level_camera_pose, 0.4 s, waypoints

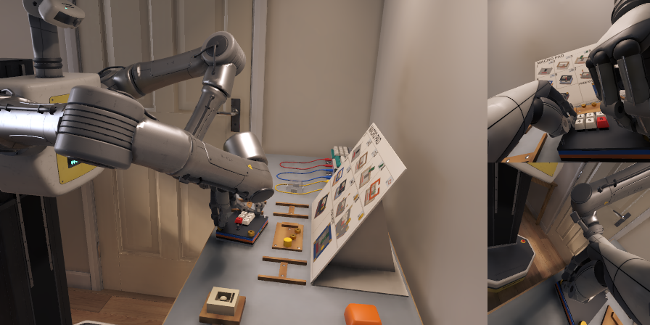R -44 432 878, 0 100 0, -33 0 94, 0, tips 18 45 132, 25 63 134, 6 56 131, -11 44 66. L 36 443 970, 53 75 -39, -83 55 -7, 0, tips 19 -50 131, 26 -63 136, 7 -62 135, -11 -44 71. Base. Camera 481, 1 30 95, 100 -2 0
R489608470500600500467500594000t500500500i500500500m500500500r500500500 L509611492553575461417555493000t500500500i500500500m500500500r500500500 B500500500

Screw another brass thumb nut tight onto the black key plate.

R490609469500600500467500594024t498487503i500507502m501518506r500499505 L510615493551577461415553494040t492546506i500501499m499501500
